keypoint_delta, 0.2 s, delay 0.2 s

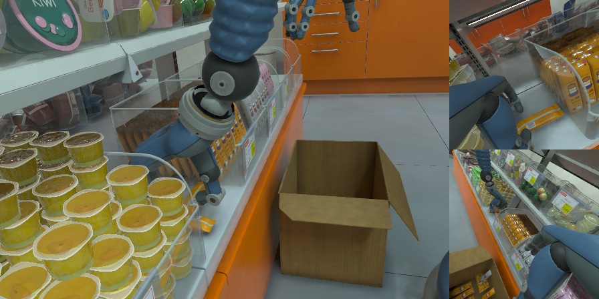R 286 103 1095, -1 100 0, -95 -1 -31, 154, tips 26 -17 196, 37 167 198, 7 168 200, -22 168 194. L -114 365 626, 5 98 17, 95 0 -30, 28, tips 29 -37 177, 30 -113 179, 11 -70 120, -19 -65 106. Camera 395, -4 38 92, 100 9 0

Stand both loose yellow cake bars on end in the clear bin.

R501499498t500500500i500500500m500500500r500500500 L501499500504499498495499501t500500501i499500500m501500500r500500501
